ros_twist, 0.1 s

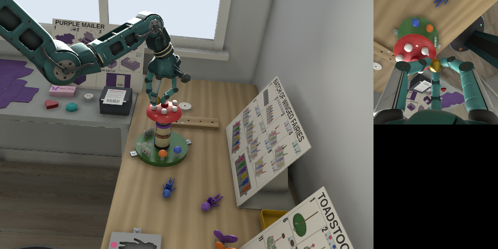R 526 175 241, -16 -1 -99, -99 -2 16, 21, tips 0 -19 152, 16 9 152, -16 9 151. Base. Camera 328 -697 785, 27 77 -58, 96 -27 10

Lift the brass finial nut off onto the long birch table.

twist: {linear: {x: -0.131, y: -0.117, z: -0.094}, angular: {x: -0.02, y: -0.13, z: -0.62}}
gripper: {position: 0.007}
thumb: {thumb_x: 0.000, thumb_y: 0.000, thumb_z: 0.000}
index: {index_x: 0.000, index_y: 0.000, index_z: 0.000}
middle: {middle_x: 0.000, middle_y: 0.000, middle_z: 0.000}
cmd_vel: {linear: {x: 0.000, y: 0.000}, angular: {z: 0.00}}
